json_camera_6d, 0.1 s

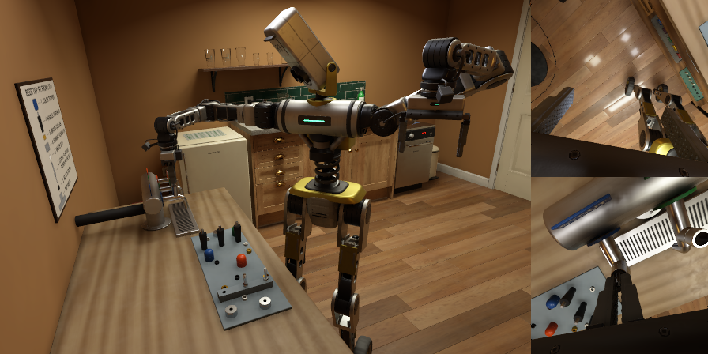R -352 10 1261, 5 94 34, -13 -33 93, 7. L 383 -66 771, 5 94 34, -87 -13 48, 110. Base. Camera 641, -5 -94 -34
{"right": {"position": [-0.352, 0.010, 1.261], "rotation": [-0.990, 0.088, -0.106, -0.130, -0.332, 0.934], "gripper": 0.007}, "left": {"position": [0.383, -0.066, 0.771], "rotation": [-0.491, 0.318, -0.811, -0.870, -0.127, 0.476], "gripper": 0.110}, "base": [0.000, 0.000, 0.000]}

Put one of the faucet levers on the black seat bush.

{"right": {"position": [-0.352, 0.010, 1.261], "rotation": [-0.990, 0.088, -0.106, -0.130, -0.332, 0.934], "gripper": 0.018}, "left": {"position": [0.383, -0.066, 0.771], "rotation": [-0.491, 0.318, -0.811, -0.870, -0.127, 0.476], "gripper": 0.110}, "base": [0.000, 0.000, 0.000]}
